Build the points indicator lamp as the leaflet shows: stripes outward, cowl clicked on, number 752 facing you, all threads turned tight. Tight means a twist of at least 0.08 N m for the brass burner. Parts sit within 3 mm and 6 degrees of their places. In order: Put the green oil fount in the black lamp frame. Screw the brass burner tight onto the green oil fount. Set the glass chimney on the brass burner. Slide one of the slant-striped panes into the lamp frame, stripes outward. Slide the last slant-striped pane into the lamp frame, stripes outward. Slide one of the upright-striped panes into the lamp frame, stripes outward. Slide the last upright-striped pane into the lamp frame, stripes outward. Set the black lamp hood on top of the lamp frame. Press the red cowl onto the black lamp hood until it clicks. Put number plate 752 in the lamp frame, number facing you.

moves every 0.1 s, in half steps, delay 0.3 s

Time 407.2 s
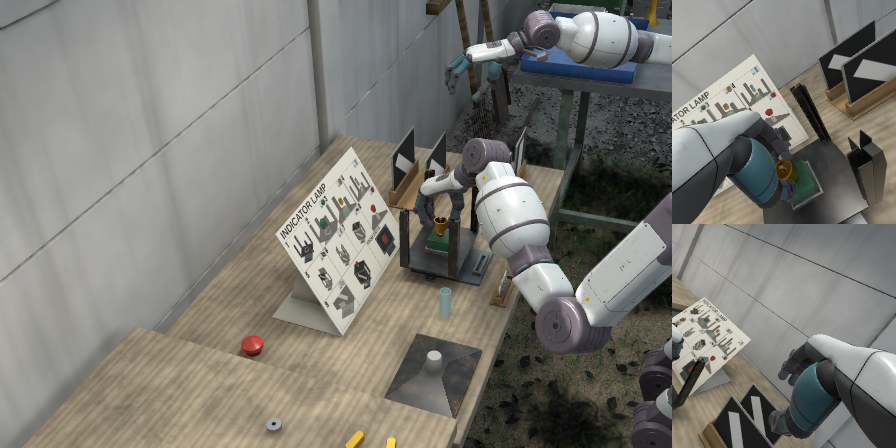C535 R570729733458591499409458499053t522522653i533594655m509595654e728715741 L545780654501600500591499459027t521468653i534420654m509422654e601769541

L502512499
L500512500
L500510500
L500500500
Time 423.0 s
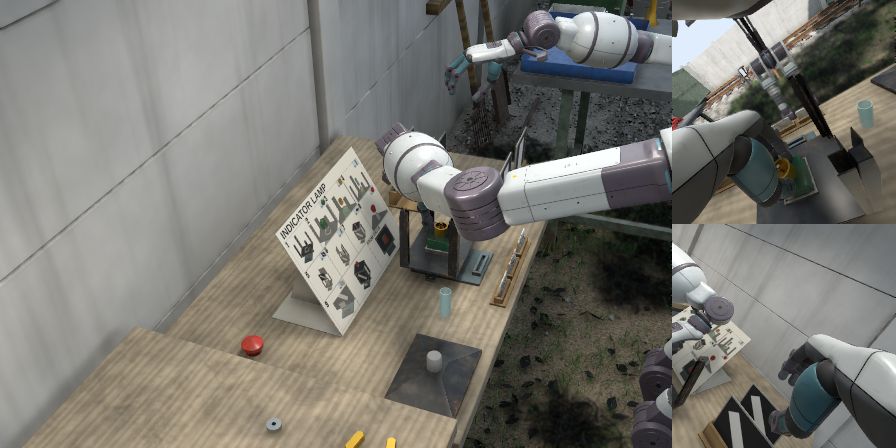C535 R570729733458591499409458499053t522522653i533594655m509595654e728715741 L545784654501600502412500547026t522466653i534420655m509420654e554704571

L502498499498532501500t499500500i500501500m500500501
Lt500501500i500499500m500499500
L500498500499498503500
L500500500498478501500t500500499i500499500m500499500e498500497
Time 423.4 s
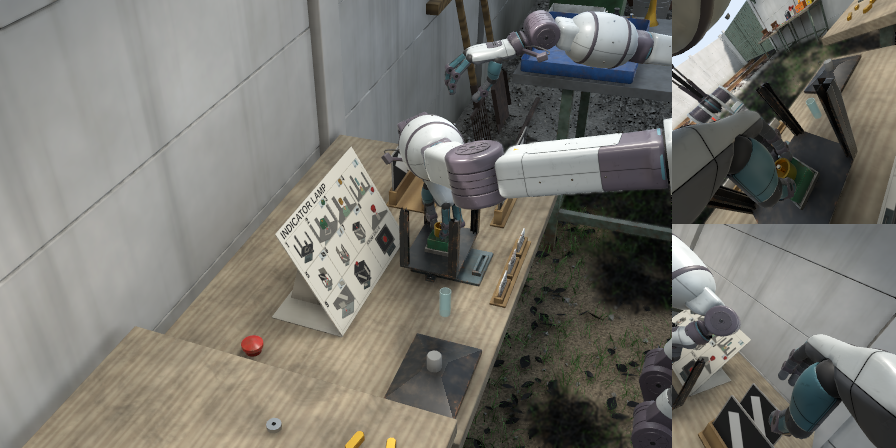C535 R570729733458591499409458499053t522522653i533594655m509595654e728715741 L545784654501600501448500586026t521466653i534420655m509419654e555698578

L500500500500454500500t500501500i500498500m500499500
L498500501500428500500t500505500i500494500m500495500
L497500499500408500500i500493500m500494500e490524448
L498500497500396500500t500503500i500495500
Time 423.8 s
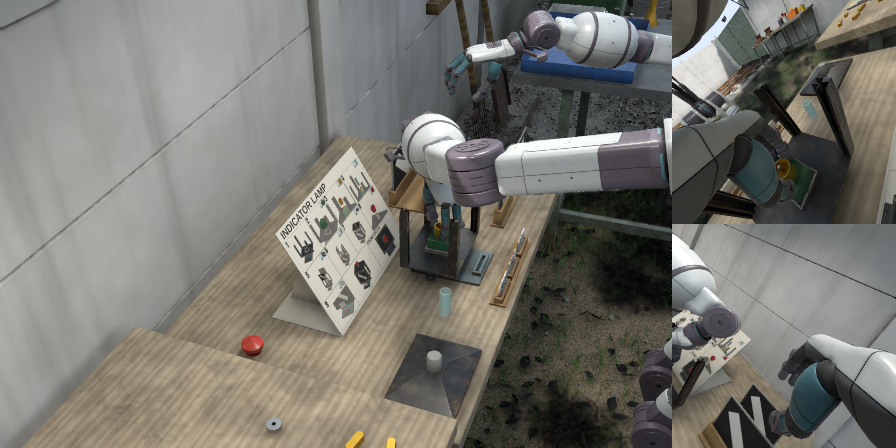C535 R570729733458591499409458499053t522522653i533594655m509595654e728715741 L545784654500600500442500581030t521468653i534419655m509418654e554698577

L499500498502392499500m500498500e484524410
L499502498502392499500t500499500
L497498499502392499500i500501500e486520385
L499500498502392499500
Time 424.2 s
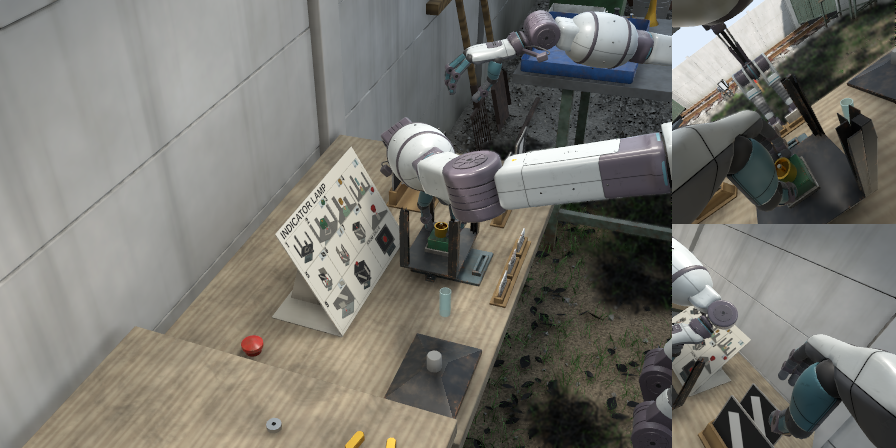C535 R570729733458591499409458499053t522522653i533594655m509595654e728715741 L545784654499600499404500529040t521472653i534412655m509412654e552703564

L499500498502392499500e493510374
L499498498503396498500
L499498498504406500500e497484400
L501498497504414500500e494468420
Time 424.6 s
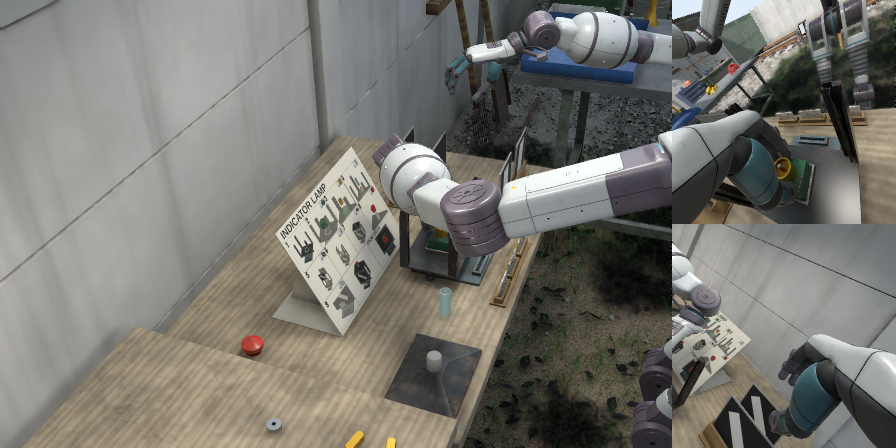C535 R570729733458591499409458499053t522522653i533594655m509595654e728715741 L545784655500600498411499455039t521472653i534413655m509412654e550706541

L502498499503424501500
L502500499503432501500
L503502501503436501500e504496460
L502498499503436501500e518536459
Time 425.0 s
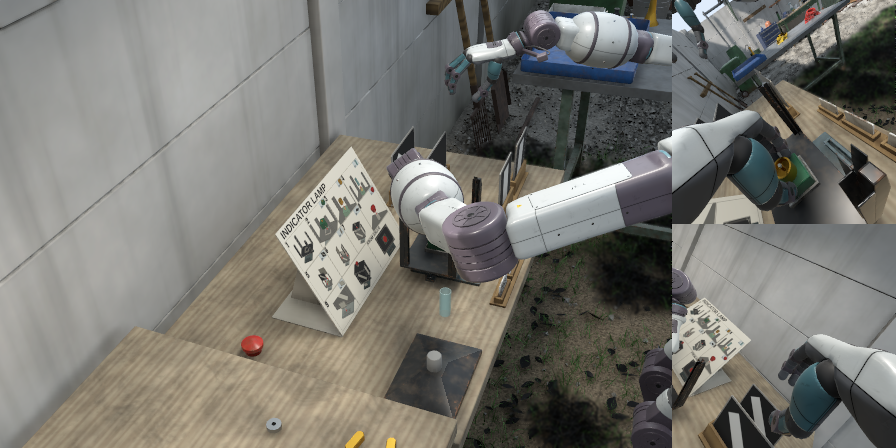C535 R570729733457590499410457499053t522522653i533594655m509595654e728715741 L545784654501600499457499410039t521472653i534413655m509412654e549701525

L504500500501436502500e532578463
L502502499501434502500e543604470
L498500501501430502500e544594484
L498498501499422503500
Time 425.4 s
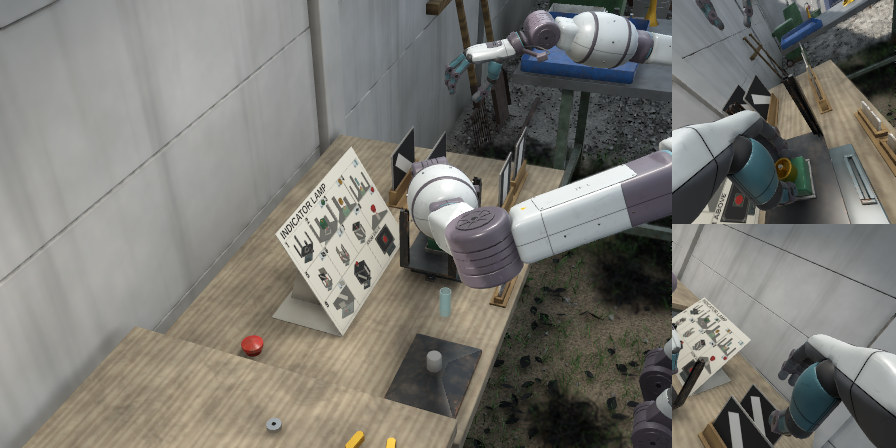C535 R570729733458591499409458499053t522522653i533594655m509595654e728715741 L545784654501600499502499400039t521472653i534413655m509412654e552707518

L498496501499416503500
L501502502499406503500
L501500502498398504500t500499500i500502500m500501500e529568562
L501498502498404504500t500496500i500506500m500504500
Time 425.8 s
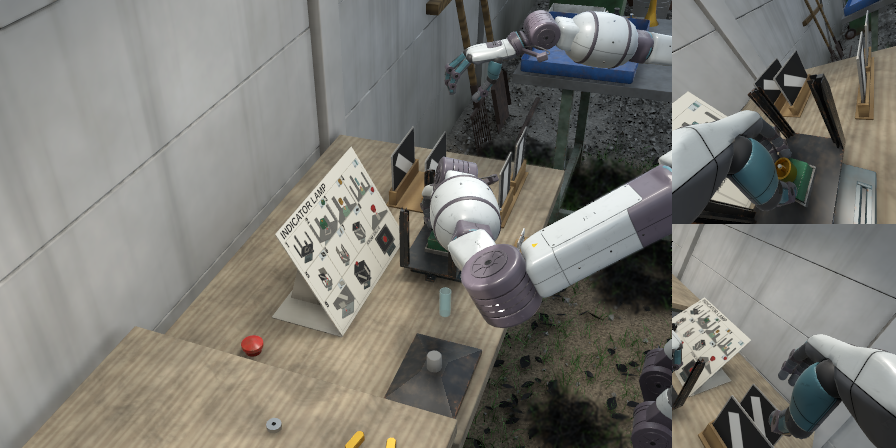C535 R570729733457591499409457499053t522522653i533594655m509595654e728715741 L545784654502600500551499414039t521472653i534413655m509412654e559723517

L501498502498420504500t500495500i500506500m500505500
L500500500498450504500i500506500m500505500e513524550
L500500500498482504500t500501500i500506500m500505500
Li499501499m500505500
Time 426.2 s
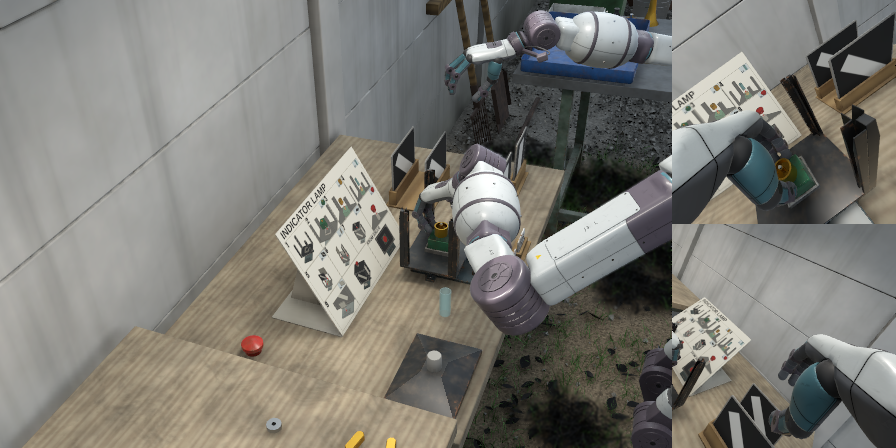C535 R570729733458591499409458499053t522522653i533594655m509595654e728715741 L545784654502600501593498464034t521470653i534416655m509414654e565736529

Lm500505500
Lm500502500
Lt501494499i500505499
Lt501490498i500507499m500502498
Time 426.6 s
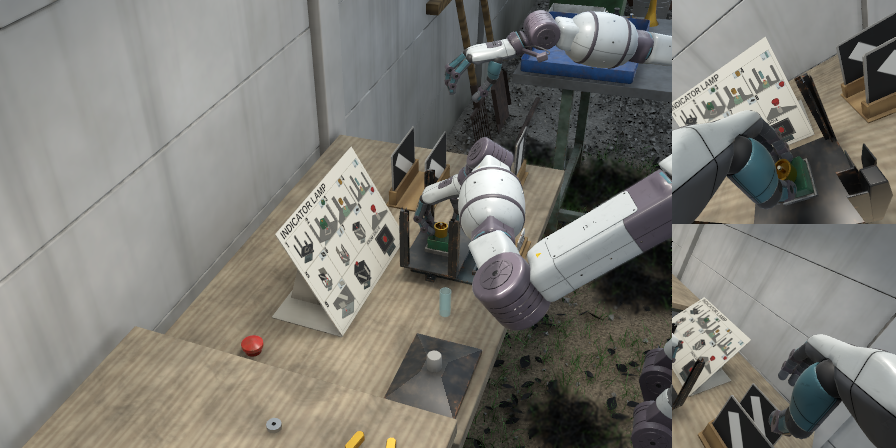C535 R570729733458591499409458499053t522522653i533594655m509595654e728715741 L545784654501600501597500478030t521470653i534420655m509420655e565736532

Lt500492499i500506500
L500500500500510500500t500491498m500503498
L500500500500536500500i499505499
L500500500500564500500
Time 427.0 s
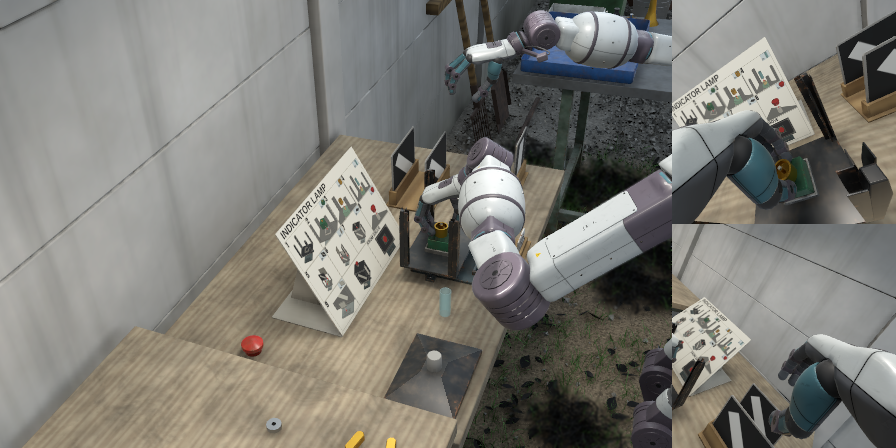C535 R570729733458591499409458499053t522522653i533594655m509595654e728715741 L545784654500600500597500477027t521468653i534421654m509421654e565736532

L501500497500588500500t501491498i499506498m500504499e473448430
L499500498502598499500t501490498i499507498m500505499
L498500497503596498500t502489498
L499500498502590496500e470432464
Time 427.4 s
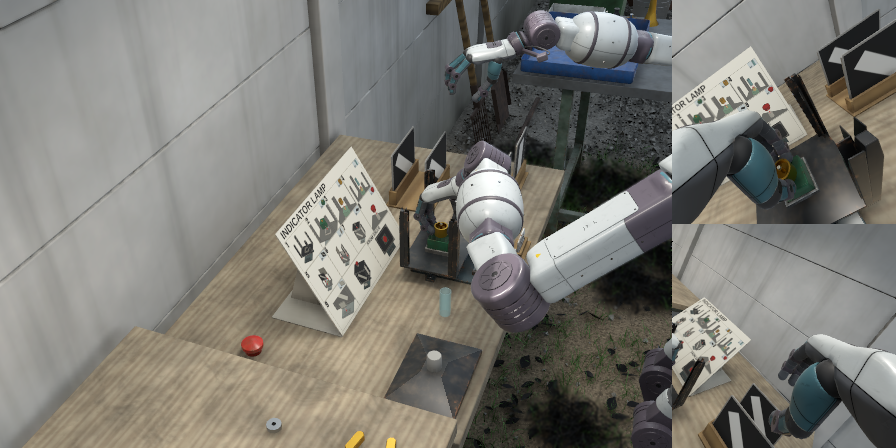C535 R570729733458591499409458499053t522522653i533594655m509595654e728715741 L545784654500600499586500449026t521468653i534421655m509420654e562730523

L499500498501582497500
L499500498501576497500t501490498e468430500
L499500498502572496500e462414518
L497500499502568496500e463414529
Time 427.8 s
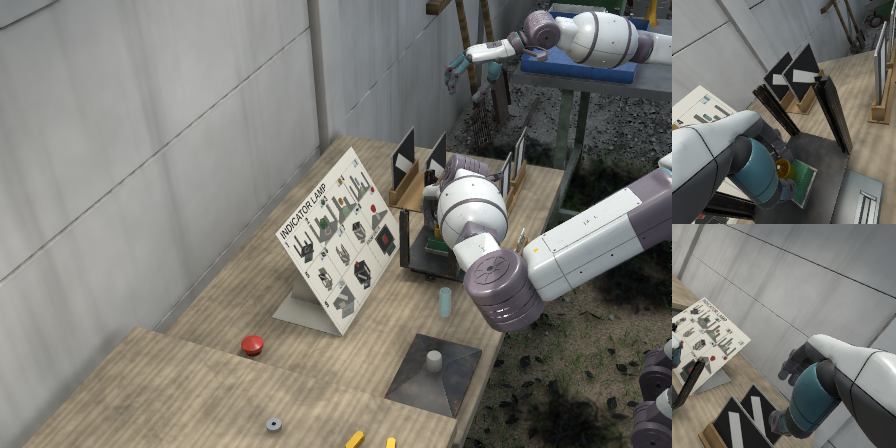C535 R570729733458591499409458499053t522522653i533594655m509595654e728715741 L545784654499600499536499407026t521467653i534421655m509421654e556717516

L496500500501564497500
L497500499501564497500
L497500499501568497500
L497500499500576500500e500514558
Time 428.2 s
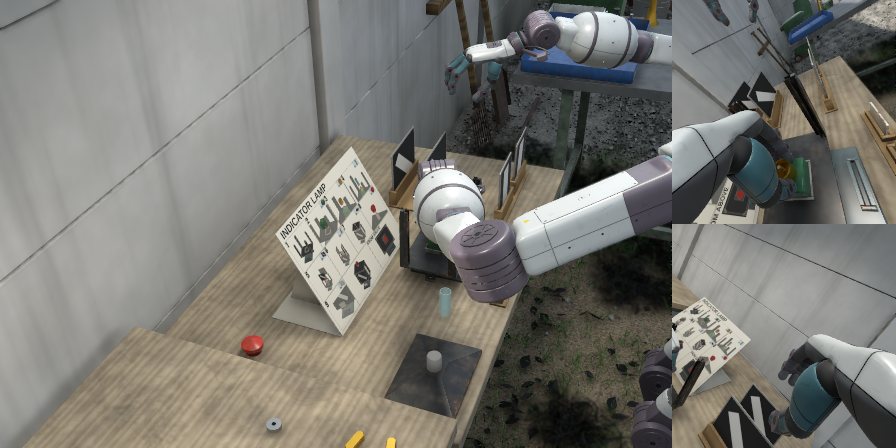C535 R570729733458591499409458499053t522522653i533594655m509595654e728715741 L545784654500600500487500401026t522467653i534421655m509421654e550703521

L498500501500584500500
L498502501499594498500
L501502502497602499500e501500613
L500500500498606501500
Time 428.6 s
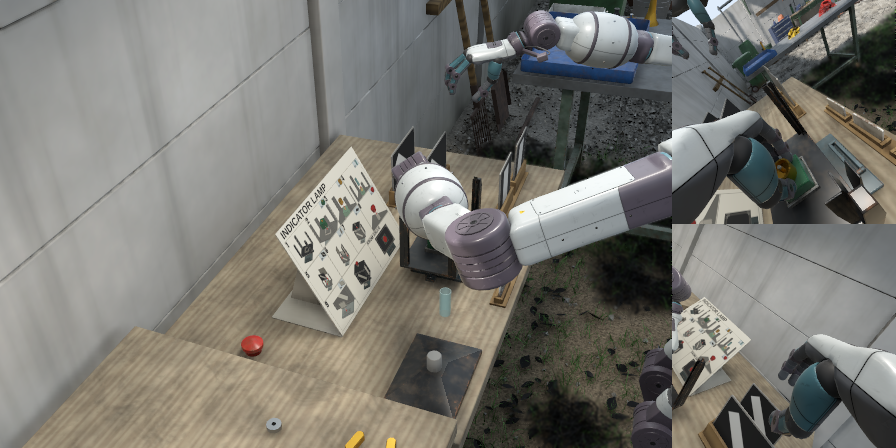C535 R570729733458591499409458499053t522522653i533594655m509595654e728715741 L545784654500600501440500420026t522467653i534421655m509421654e550706531

L498500501498608501500e506480624
L500500500497608499500
L500500500497610502500e515472616
L501500502497610502500
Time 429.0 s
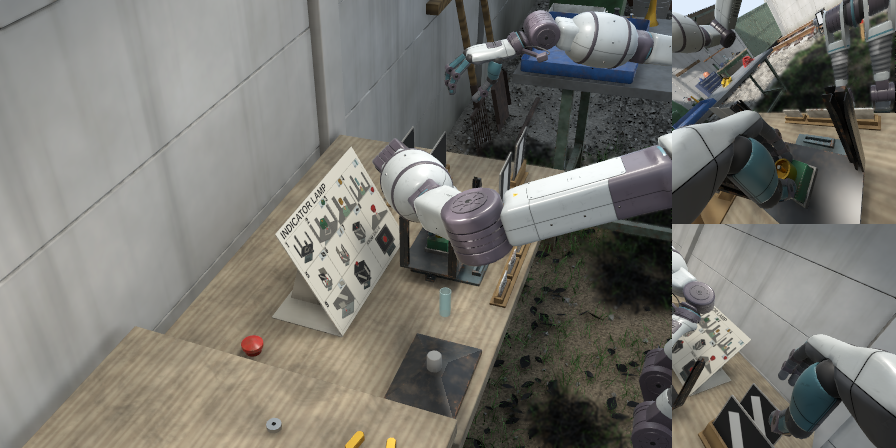C535 R570729733458591499409458499053t522522653i533594655m509595654e728715741 L545784654500600502402501479026t522467653i534422655m509421654e551706553

L501500502497606502500e515468584
L500500500497594502500
L499500498499578503500t500492498i499506498m500504498
L500500500499550503500t500497499i499502499m500501499
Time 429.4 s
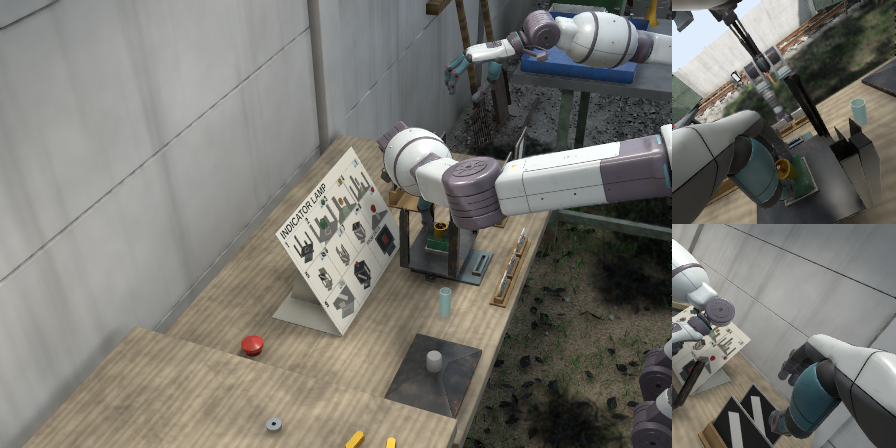C535 R570729733458591499409458499053t522522653i533594655m509595654e728715741 L545784654501600501415500553026t522467653i534422655m509421654e554700573

L500500500498522501500t500501500i500499500m500499500
L498500501498504501500
L498500501498492501500i500499500m500499500
L500500500498470501500t500501500i500499500m500499500e500502493
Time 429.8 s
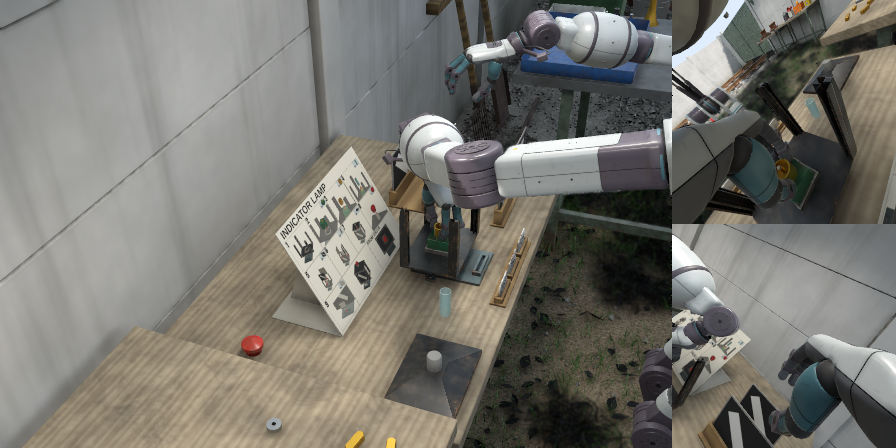C535 R570729733458591499409458499053t522522653i533594655m509595654e728715741 L546784654501600501448500585027t521468653i534422654m509421654e554698578

L500500500500444500500t500502500i500497500m500497500
L499500498500420500500t500506500i500492500m500493500
L499502498500402500500t500504500e489528437
L497500499500392500500t500502500
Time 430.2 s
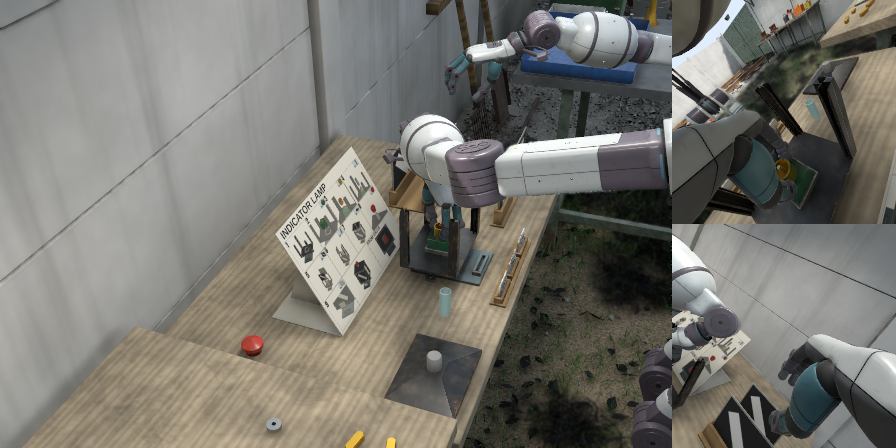C535 R570729733458591499409458499053t522522653i533594655m509595654e728715741 L545784654500600500437500578030t521470653i534420655m509419654e554698576

L497498499502390499500t500498500i499499500e483522401
L501500497502392499500
L499498498502392499500e486516378
L499500498503392498500
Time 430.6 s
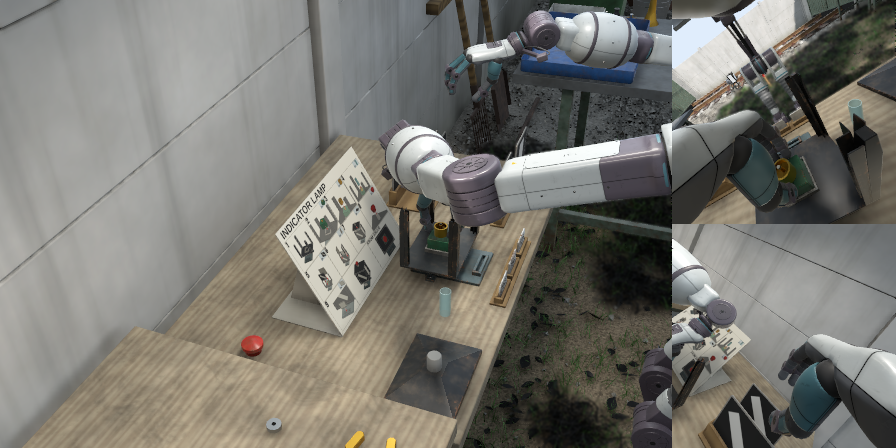C535 R570729733457591499409457499053t522522653i533594655m509595654e728715741 L545784655499600499402500520041t521474653i534412655m509412654e552704562

L499500498503392498500e496506375
L499498498504400500500
L499496498503410501500e496472410
L503500498503418501500
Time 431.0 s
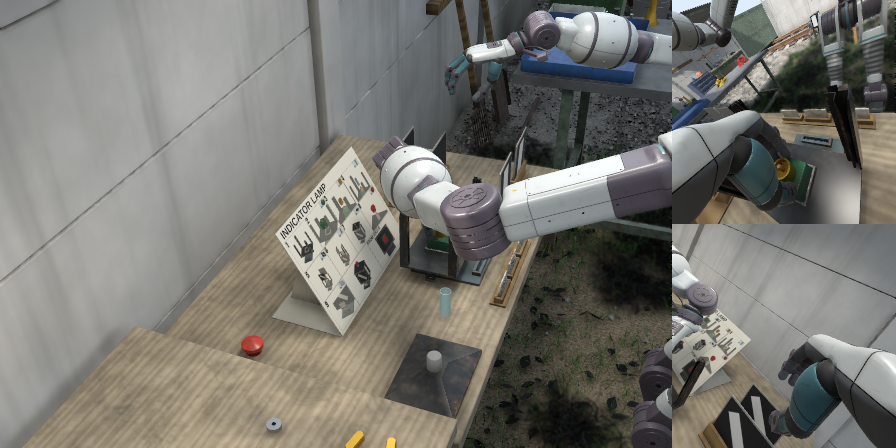C535 R570729733458591499409458499053t522522653i533594655m509595654e728715741 L545785654500600498415499447039t521472653i533412655m509412654e550706538

L500498500503426501500e494464446
L502502499503434498500e501490455
L502500499503436501500e514530457
L503502498503434501500e530572457
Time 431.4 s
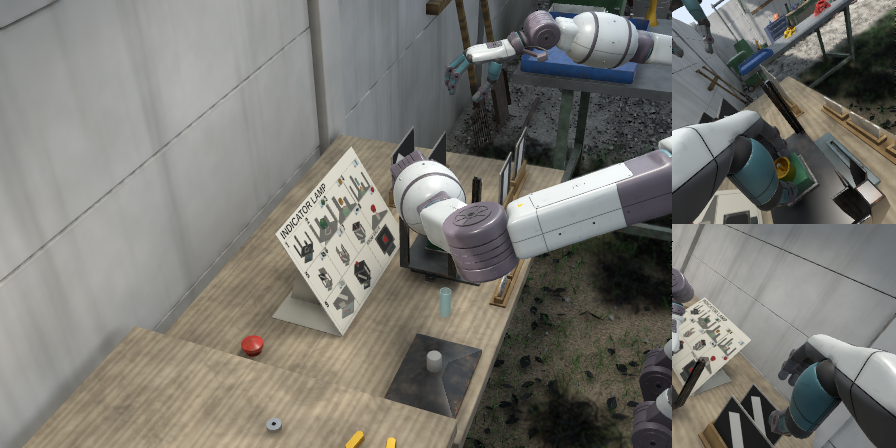C535 R570729733457590499410457499053t522522653i533594655m509595654e728715741 L545784654500600498463499407039t521472653i533412655m509412654e549700524

L503498501501432502500e542598466
L500498500501430502500
L500500500501424502500
L498498501499418503500
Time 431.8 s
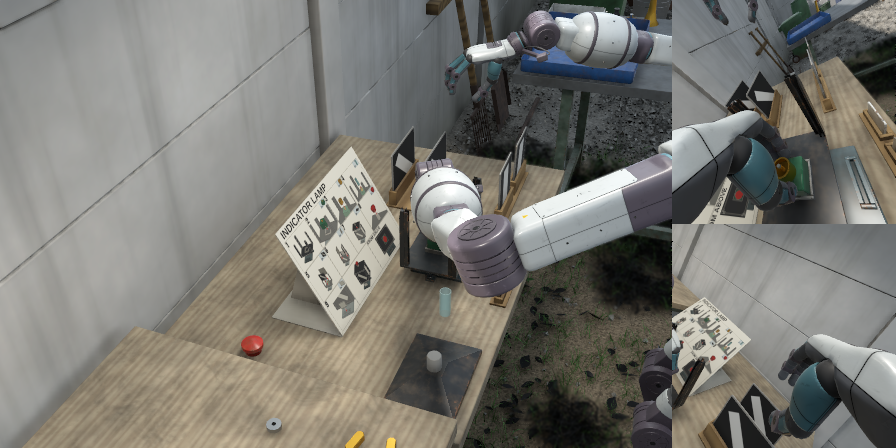C535 R570729733458591499409458499053t522522653i533594655m509595654e728715741 L545785654501600499508499400039t521472653i533412655m509412654e553711517

L501500502499412503500
L501500502499402503500
L501500502498400504500t500498500i500503500m500503500
L501498502498410504500t500495500i500505500m500505500e525552578
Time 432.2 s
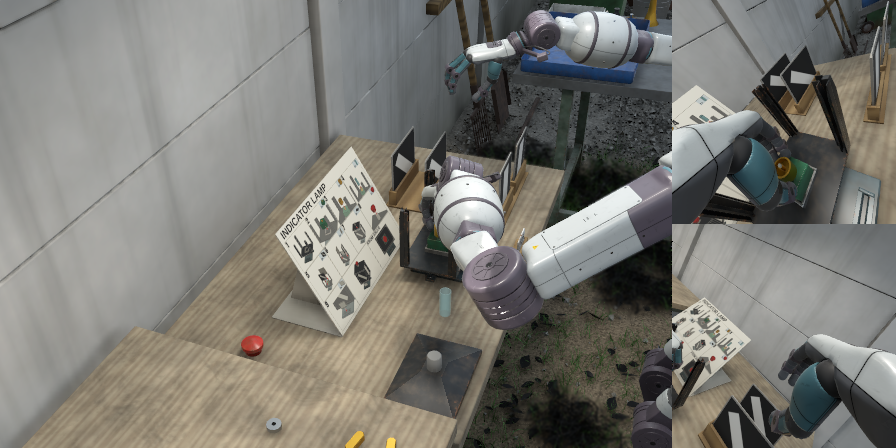C535 R570729733458591499409458499053t522522653i533594655m509595654e728715741 L545784654502600500559499419039t521472653i533412655m509412654e560725518

L501498502498434504500i500505500
Lt500496500i500505500m500505500
Lt500501500i500505500m500505500
Li500501500m500505500
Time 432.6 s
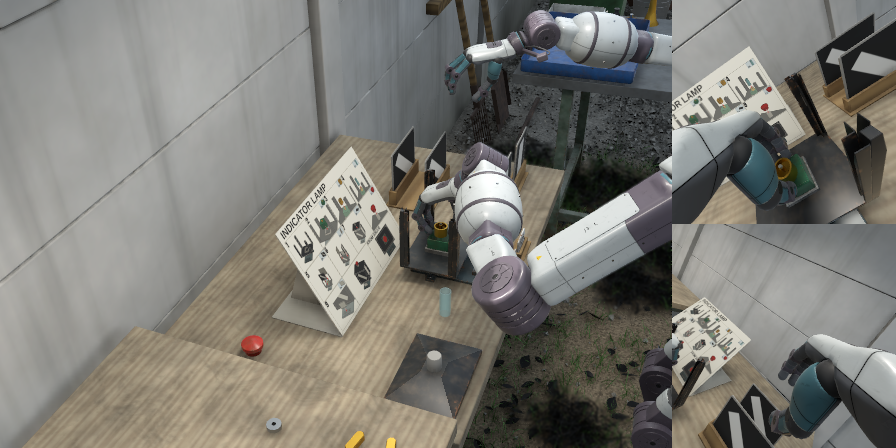C535 R570729733458591499409458499053t522522653i533594655m509595654e728715741 L545784654501600501596499472033t521469653i533416655m509416654e565736531

Lt500499500i500501500m500501500
Lt501492499i500502499m500500499
Lt501488498i500505499m500502499
Lt501493499i500503499m500501499
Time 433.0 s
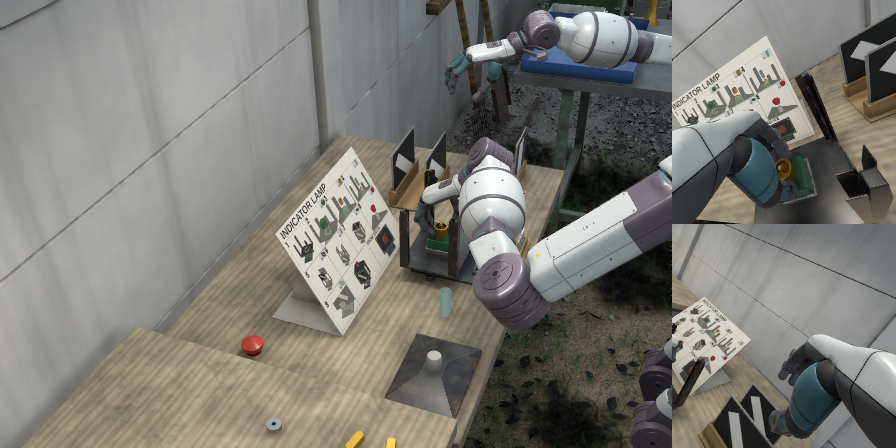C535 R570729733458591499409458499053t522522653i533594655m509595654e728715741 L545784654500600500598500479030t521470653i533419655m509420655e566737533

L500500500i499504499m500503499
L500500500500506500500t501493499
L500500500500530500500t501492498i499505499
L500500500500558500500t501491498i499506499m499504499e481466448
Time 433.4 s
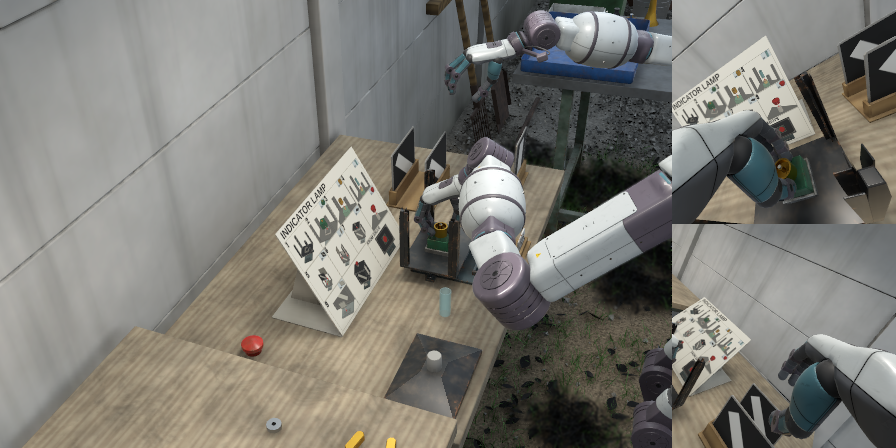C535 R570729733458591499409458499053t522522653i533594655m509595654e728715741 L545784654500600500598500479027t521467653i534419655m509419654e566737533

L499502498500582500500t500490498m499505499
L499500498502596499500t500489497i499507498e472438428
L499502498503598498500t501488497m500506498
L499500498503592498500
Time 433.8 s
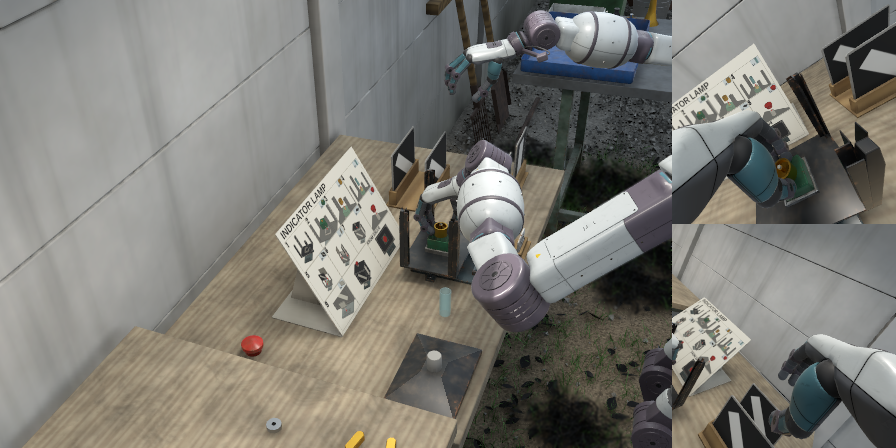C535 R570729733458591499409458499053t522522653i533594655m509595654e728715741 L545784654500600499588500453027t522467653i533420655m509420654e563731524

L499500498502584496500m500505498
L499500498501576497500
L497500499501570497500e468436509
L497500499502568496500
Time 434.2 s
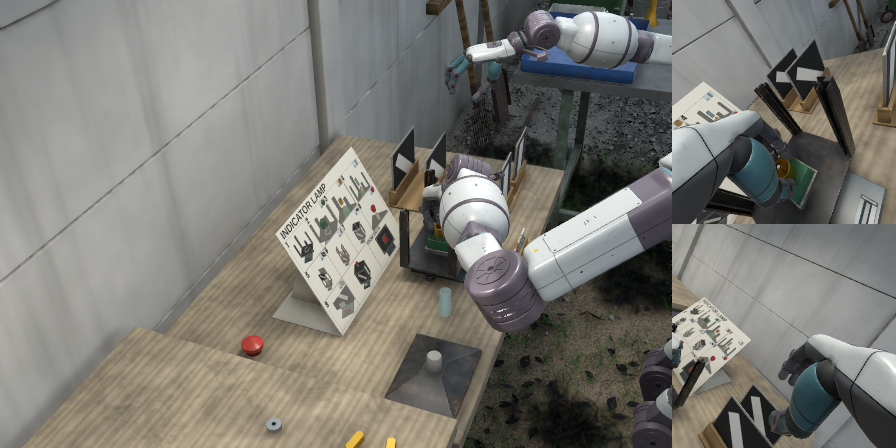C535 R570729733458591499409458499053t522522653i533594655m509595654e728715741 L545785654499600499541500409026t521466653i533420655m509420654e557719516

L497500499502568496500
L498500501501566497500
L498500501500568500500
L498500501500576500500e492494558
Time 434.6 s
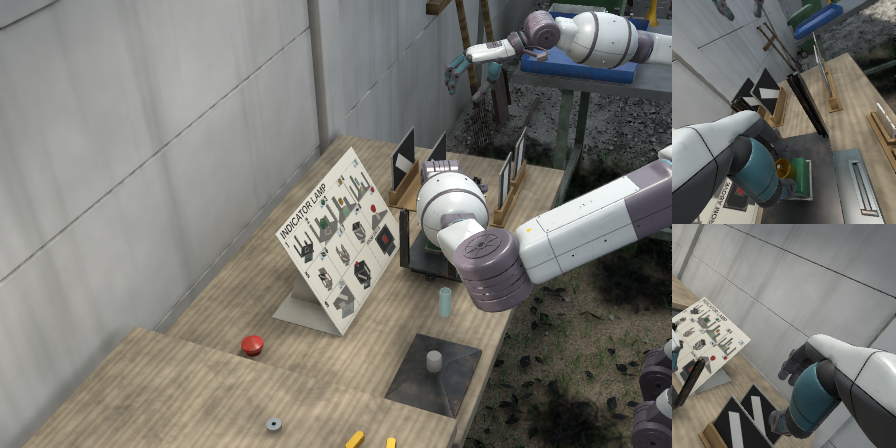C535 R570729733458591499409458499053t522522653i533594655m509595654e728715741 L545785654500600500492500400026t522466653i533420655m509420654e552709519

L500500500499582498500
L498500501499590498500t500489497e495494591
L501502502499598498500
L500500500498604501500
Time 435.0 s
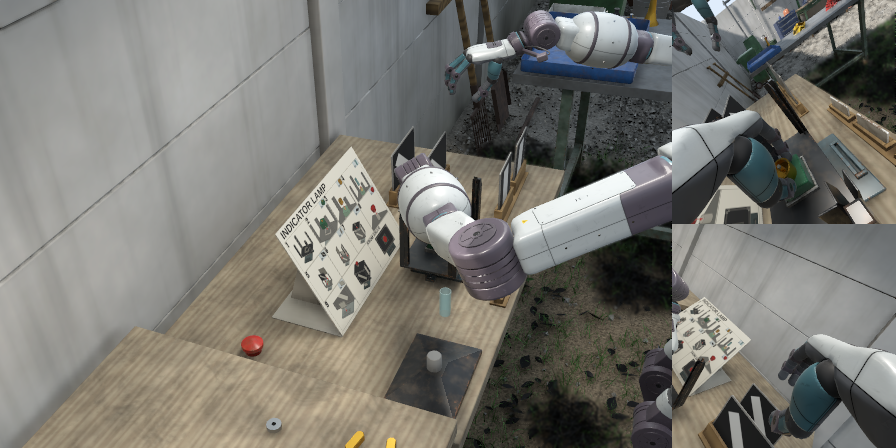C535 R570729733458591499409458499053t522522653i533594655m509595654e728715741 L545784654499600501444500417026t522466653i534420655m509420654e551709529

L501500502497606499500e503482624
L501500502497596499500
L501500502498580501500
L500498500497550502500
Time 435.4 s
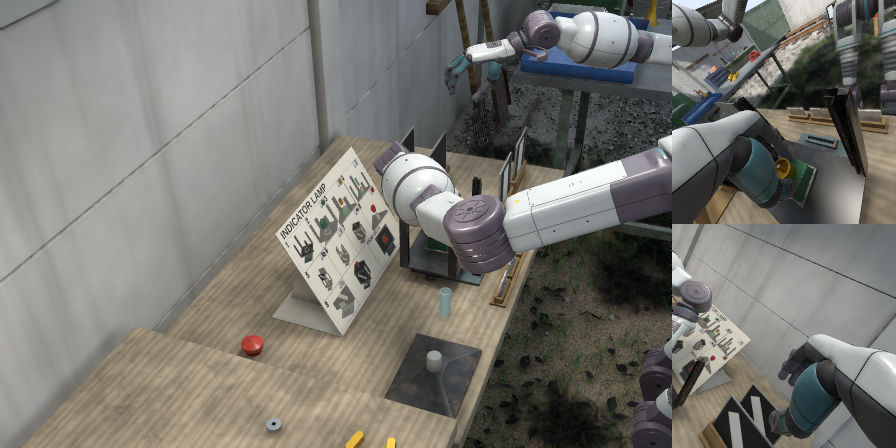C535 R570729733458591499409458499053t522522653i533594655m509595654e728715741 L545785654500600502404501472026t521466653i533420654m509420654e551708551

L500500500497522502500
L499500498t498489498
hold
Lt499487497i499507498m500505498
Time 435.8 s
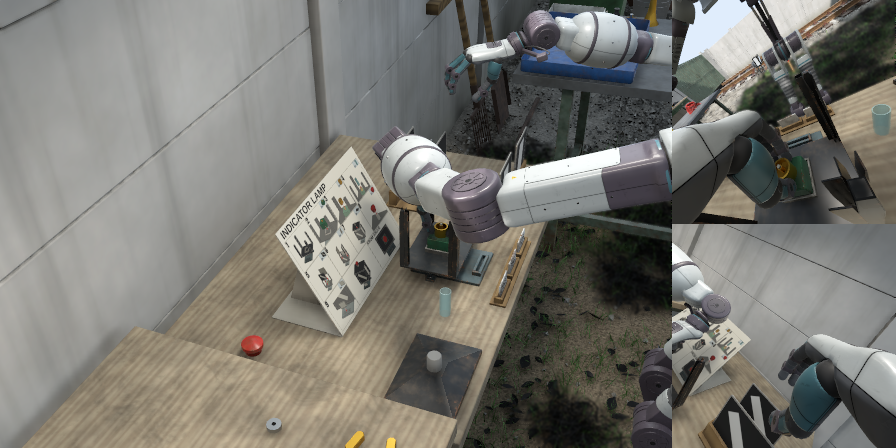C535 R570729733458591499409458499053t522522653i533594655m509595654e728715741 L545785654501600501402501518026t522466653i533420655m509421654e553706563

L500500500500510500500t500480495i499511497m500509497
L500500500500522500500t500477493i499512496m500510496e502488522
L500500500500528500500
L500500500498530501500
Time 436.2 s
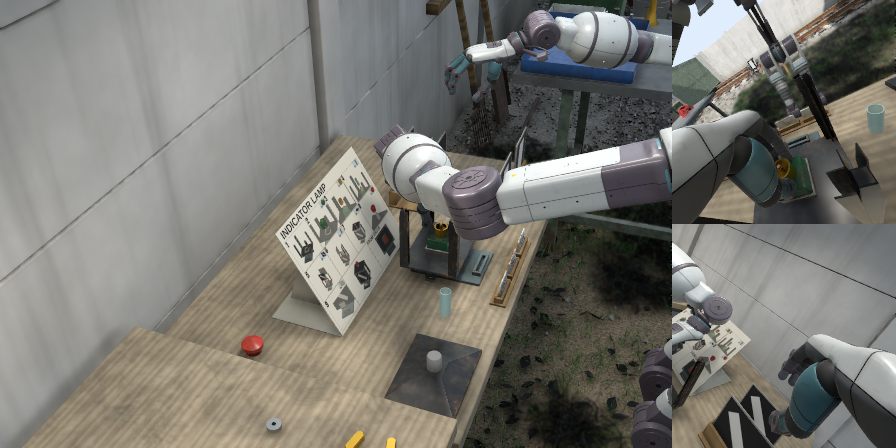C535 R570729733458591499409458499053t522522653i533594655m509595654e728715741 L545785654500600500402500520026t521466653i533420654m509421654e553706564

L500500500500530500500i498512497
L500500500500530500500
L499500498500530500500
L500500500499530503500
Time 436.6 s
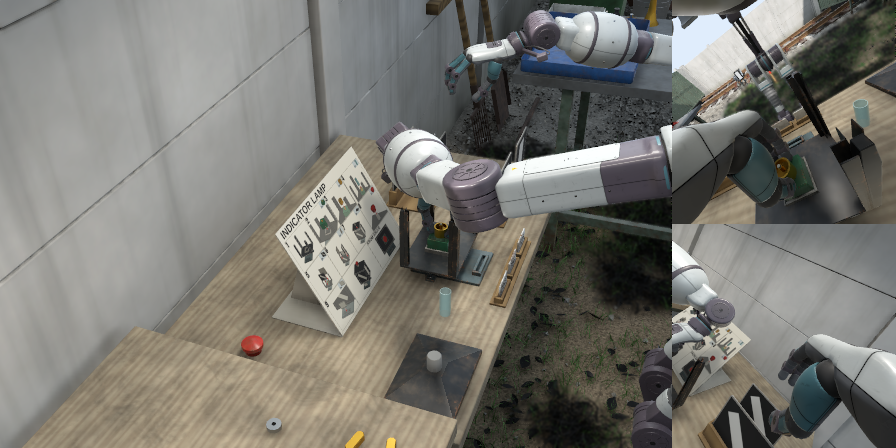C535 R570729733458591499409458499053t522522653i533594655m509595654e728715741 L545785655501600500408501538024t522466653i534421654m509421654e553704569

L500500500499524503500
L500500500500516500500
L499500498500512500500
L500500500500500500500
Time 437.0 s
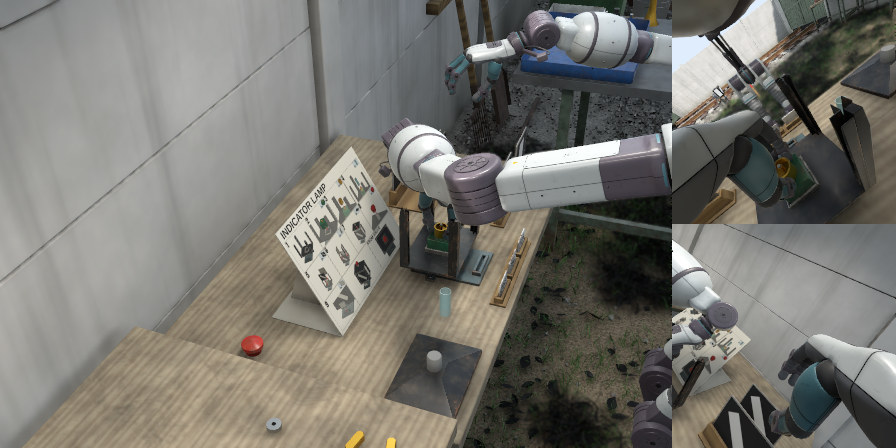C535 R570729733458591499409458499053t522522653i533594655m509595654e728715741 L545785655501600500417500556024t523465653i534420655m509422654e554703572

L500500500t496478493i498513496m500508497
hold
hold
hold
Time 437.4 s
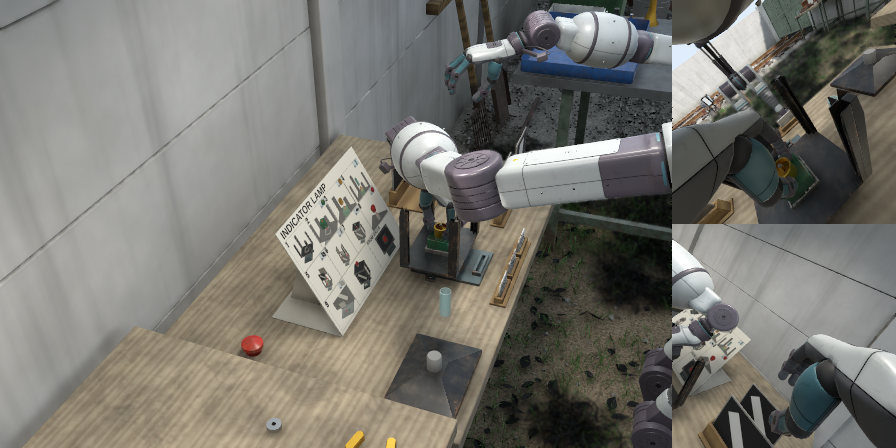C535 R570729733458591499409458499053t522522653i533594655m509595654e728715741 L545785655501600500419501559024t524465653i534420655m509422654e554703573

L500500500500506500500t495478493
L500500500500512500500
hold
hold
hold
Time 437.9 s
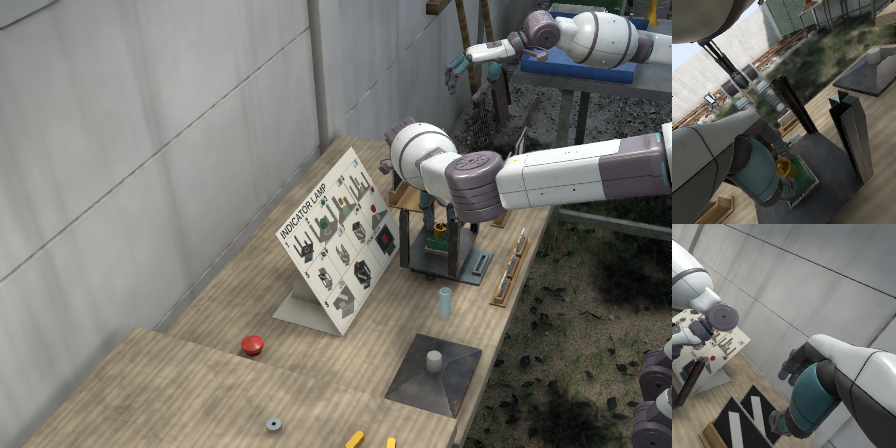C535 R570729733458591499409458499053t522522653i533594655m509595654e728715741 L545785655501600500420501560024t524465653i534420655m508422654e555703574

Lt497489497i499507498m500504499
Lt501500500i500501500m500501500
Lt500501500i500499500m500499500
hold
Lt499500500i500499500m500499500
L499500498500502500500t499500500i500499500m500499500
Lt499503500i500496500m500496500
L500500500i500497500
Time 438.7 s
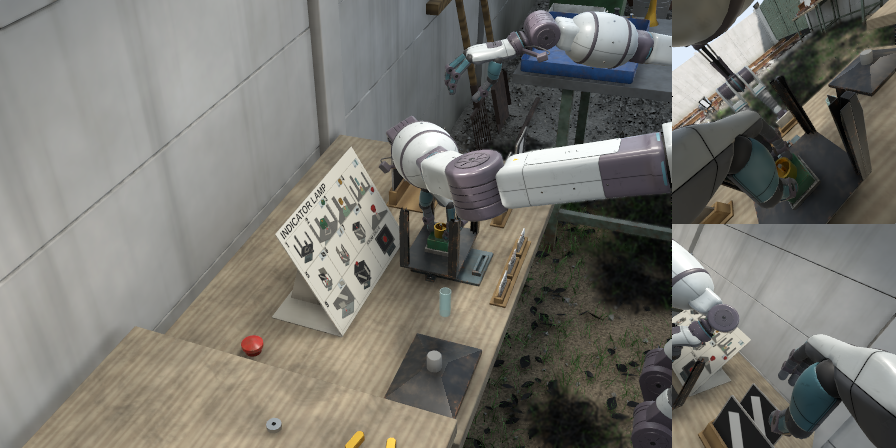C535 R570729733458591499409458499053t522522653i533594655m509595654e728715741 L545785655501600500422501563028t524467653i534418655m508420654e555703574

Lt500503499m500497499
Lt499501500i500498500m500498500
Lt499502500i499497499m501496500
Lt498502501m501496501
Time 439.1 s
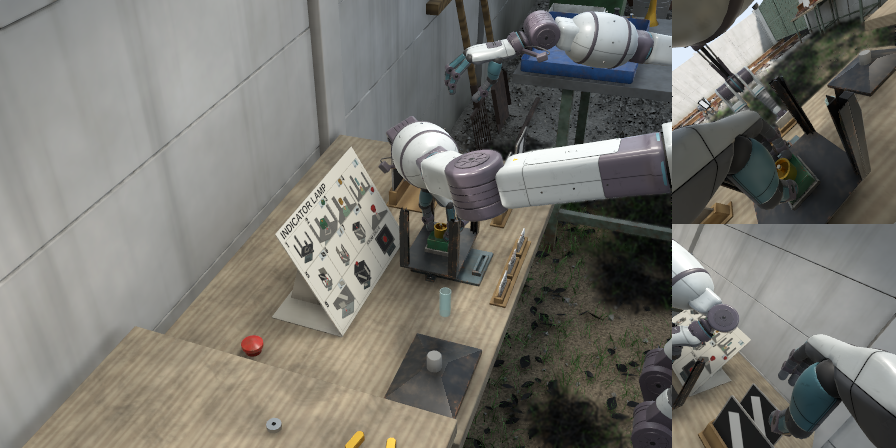C535 R570729733458591499409458499053t522522653i533594655m509595654e728715741 L545785654501600500422501563035t524471653i535415655m508416653e555702574

Lm501496501
Lt499501500i500499500
Lt499502500i500498501m500497500
Lm500498500
hold
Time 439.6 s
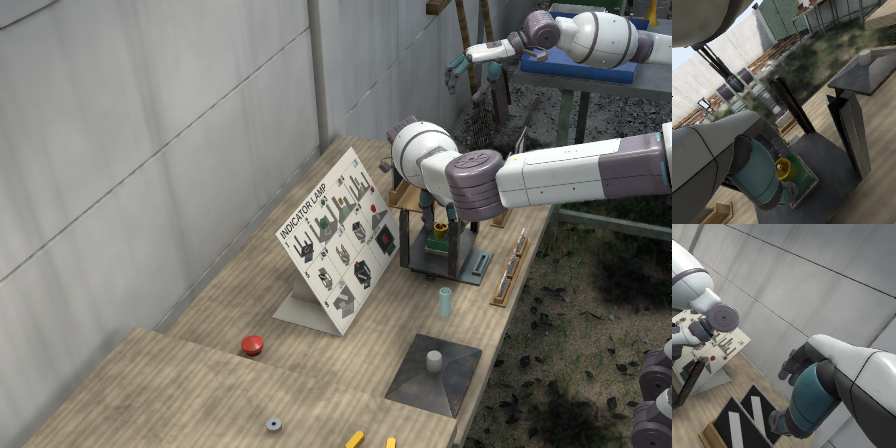C535 R570729733458591499409458499053t522522653i533594655m509595654e728715741 L545785654501600500422501563041t522473653i534411654m509411655e555702574

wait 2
L500498500
L500488500
L500470500
L501446497500498500500i500499500
L500424493502494499500e477448476
L504406479505480497500e468430449
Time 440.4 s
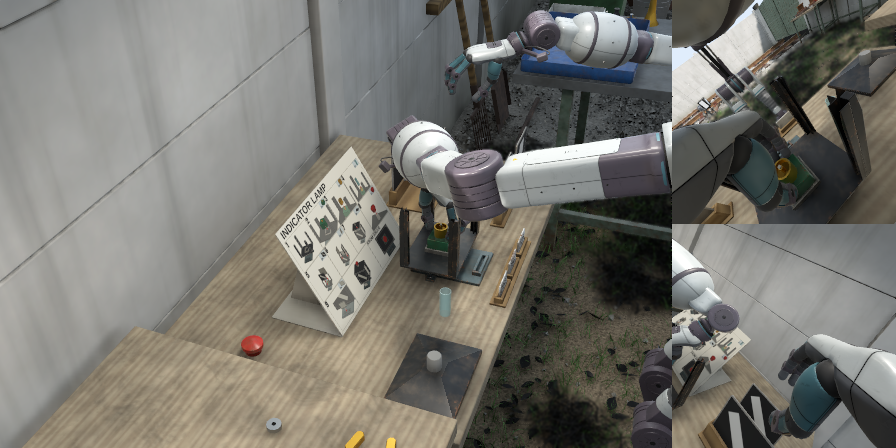C535 R570729733458591499409458499053t522522653i533594655m509595654e728715741 L545783654501600500422501563044t521474653i534410655m509410655e554701573

L507390461508460493500e462438408
L509390437510444489500t500501500m500499500e465460365
L508398419512436488500e473476335
L502412406514432489500e485484316
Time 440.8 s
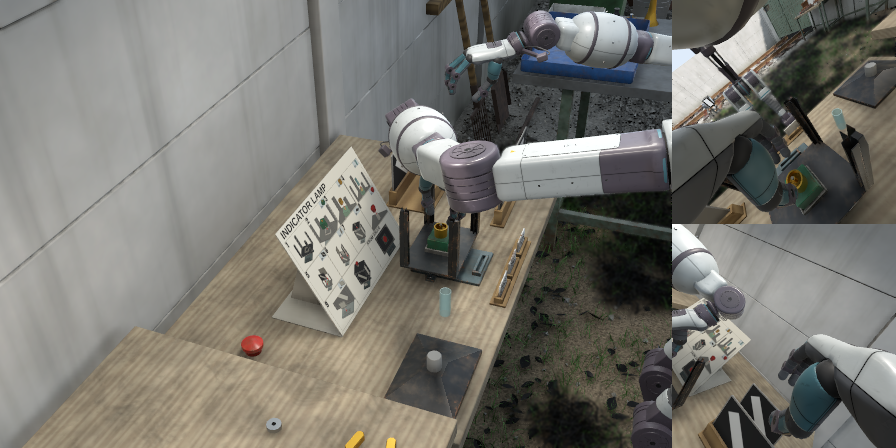C535 R570729733457590499410457499053t522522653i533594655m509595654e728715741 L546767652501600502417500556045t521475653i534409655m509410655e548690562

L500436398516434491500e507514308
L498464390517436493500i500499500m500499500e529548304
L492492384515438494500
L486520378514438496500
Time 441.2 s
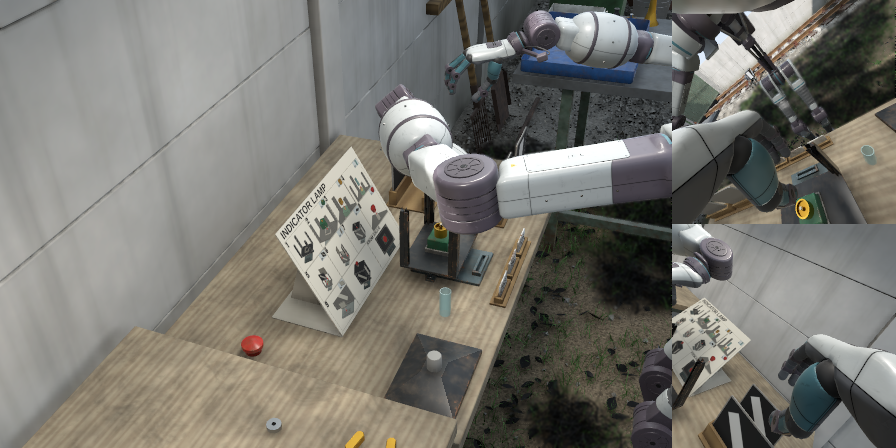C535 R570729733457590499410457499053t522522653i533594655m509595654e728715741 L548747636503599512401501514046t521475653i534409655m509409655e545687527

L485546384515434498500
L487570396517430502500t500501500e588512323
L491596422518426503500e590512349
L494610450517424506500e582512382
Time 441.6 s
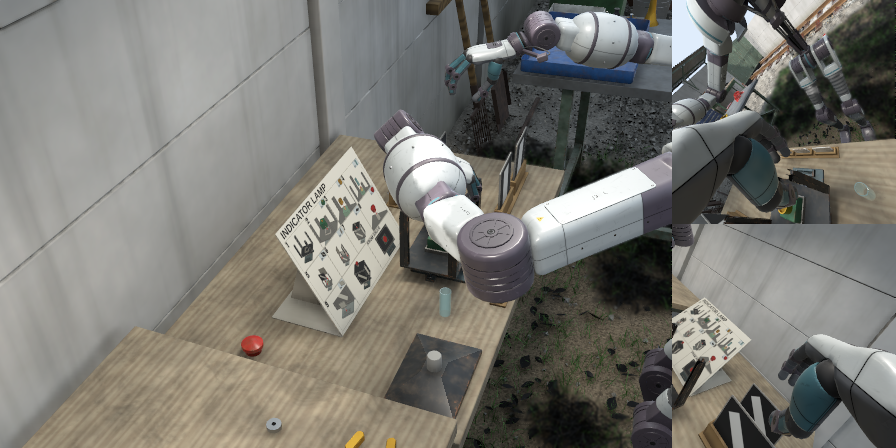C535 R570729733457590499410457499053t522522653i533594655m509595654e728715741 L546746613497597523404503471047t521475653i534408655m509408655e556694488

L498618478515426510500
L500612496513434511500
L502588508511450510500
L503562510509468507500
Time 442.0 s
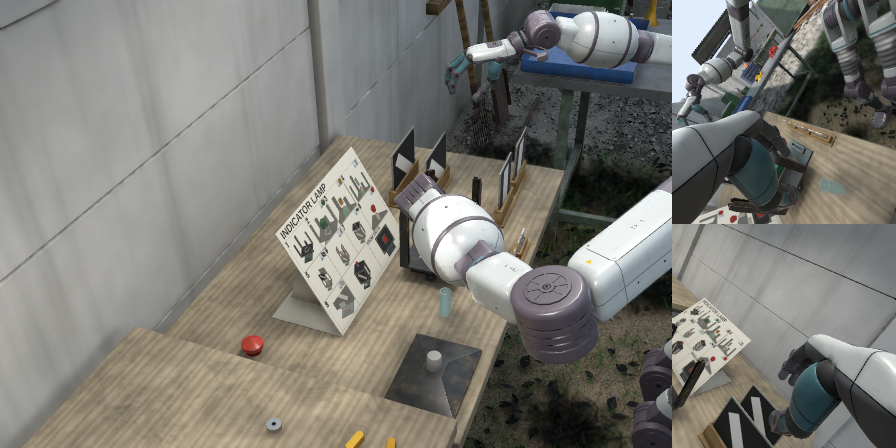C535 R570729733457590499410457499053t522522653i533594655m509595654e728715741 L543766599480594527432507427047t521476653i534408655m509408655e572696464

L502532508505484504500
L502514503
hold
hold
